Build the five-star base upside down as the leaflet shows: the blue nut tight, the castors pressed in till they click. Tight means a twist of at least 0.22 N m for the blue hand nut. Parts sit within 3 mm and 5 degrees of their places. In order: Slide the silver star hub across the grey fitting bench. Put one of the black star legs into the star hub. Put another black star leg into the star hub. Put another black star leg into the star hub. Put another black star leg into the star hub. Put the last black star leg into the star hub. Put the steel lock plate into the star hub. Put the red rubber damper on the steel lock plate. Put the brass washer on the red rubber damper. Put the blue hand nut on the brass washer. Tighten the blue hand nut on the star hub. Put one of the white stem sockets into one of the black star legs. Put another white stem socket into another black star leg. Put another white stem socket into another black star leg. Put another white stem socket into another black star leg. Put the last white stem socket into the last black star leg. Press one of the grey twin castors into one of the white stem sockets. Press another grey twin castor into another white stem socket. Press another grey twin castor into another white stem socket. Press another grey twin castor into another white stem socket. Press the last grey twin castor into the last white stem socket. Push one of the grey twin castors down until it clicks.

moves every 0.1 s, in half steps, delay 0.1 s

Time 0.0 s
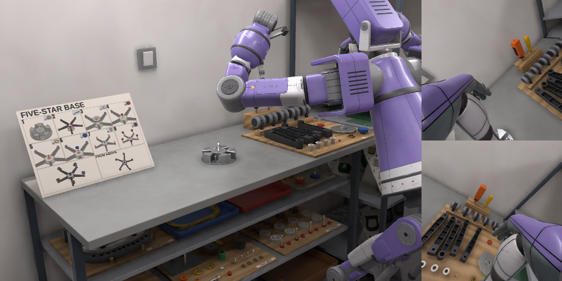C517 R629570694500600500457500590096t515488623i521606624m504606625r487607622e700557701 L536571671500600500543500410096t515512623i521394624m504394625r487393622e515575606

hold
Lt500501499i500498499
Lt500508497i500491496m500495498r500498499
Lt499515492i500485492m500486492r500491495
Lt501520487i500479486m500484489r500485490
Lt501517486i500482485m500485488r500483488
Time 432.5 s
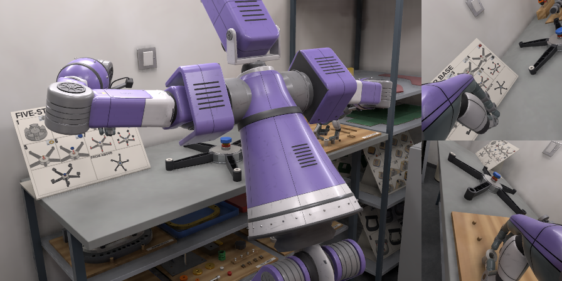C517 R609643689495600500400495507009t517529607i518563608m506543574r490540566e632582620 L421594579500600500522500402000t514459623i522450625m504450625r487449622e425554481

Rt500503498i501494498m500500497r500500497
hold
Rm500500497r500500497
Rm500500497r500500497
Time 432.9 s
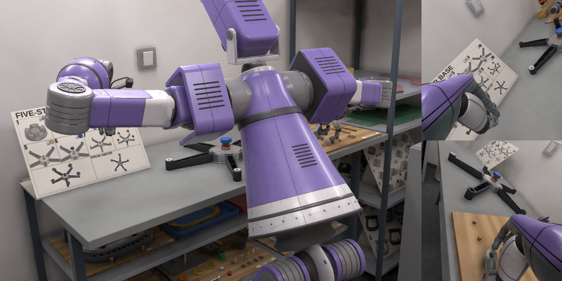C517 R609643689495600500400495507009t517529606i518563608m506543572r490540563e632582620 L421594579500600500522500402000t514459623i522450625m504450625r487449622e425554481

Rm500500497
Rm500500497r500500497
hold
Rm500500497r500501497
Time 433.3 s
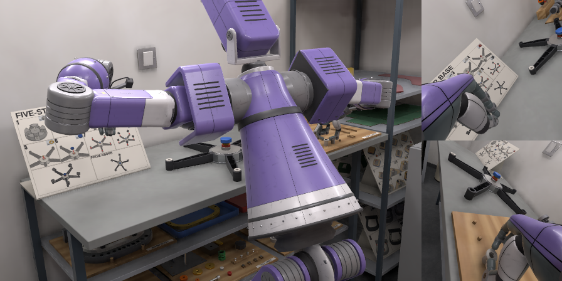C517 R609643689495600500400495507009t517530606i518563608m506544567r490540559e632582620 L421594579500600500522500402000t514459623i522450625m504450625r487449622e425554481

hold
Rm500500497
Rm500501498r500501499
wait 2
R500488500t501503498m500501499r500501499
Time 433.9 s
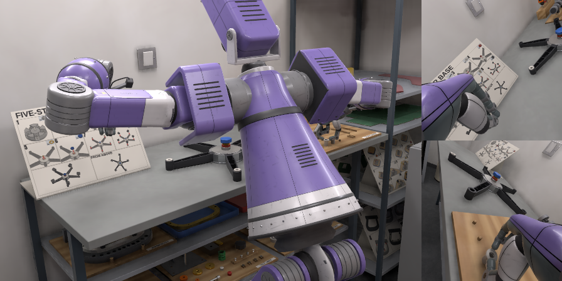C517 R609643689495600500400495507009t517530606i518563608m506544564r490542557e632582620 L421594579500600500522500402000t514459623i522450625m504450625r487449622e425554481

R498472499
R490454493500496500500
R474448485500490500500
R452456469500484500500
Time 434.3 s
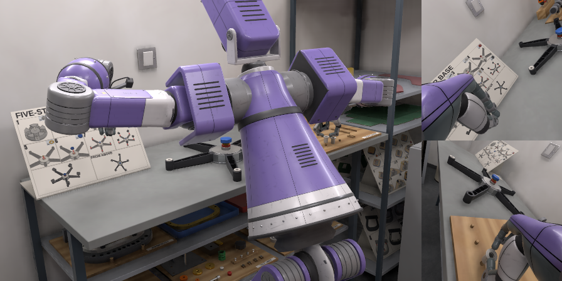C517 R608638688495600500400495506010t518530606i518563608m506545563r490543556e634579619 L421594580500600500522500402000t514459623i522450625m504450625r487449622e425554481

R433472454500476500500
R419486444500472500500
R412494441500470500500
R410500440500468500500
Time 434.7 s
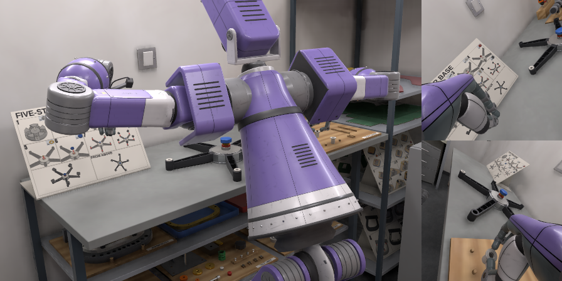C517 R596631680496600500401496491010t518530606i518563608m506545563r490543556e637574616 L421594579500600500522500402000t514459623i522450625m504450625r487449622e425554481

R411502443499470502500
R417500445497472501500
R424500448497474501500e490510513
R436502457500476500500
